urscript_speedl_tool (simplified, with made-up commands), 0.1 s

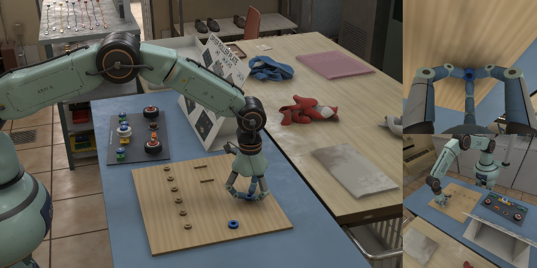R 97 808 1146, 0 100 1, 99 0 15, 21, tips 0 -20 132, 16 9 132, -15 8 133. Base. Camera 1685, -2 47 88, 100 4 0

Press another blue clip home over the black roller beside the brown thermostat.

speedl(in_tool([0.091, -0.033, -0.147, 0.00, 0.00, 0.00]), a=5)
rq_move(245)
set_thumb([0.000, 0.000, 0.000])
set_index([0.000, 0.000, 0.000])
set_middle([0.000, 0.000, 0.000])
set_base([0.000, 0.000, 0.00])
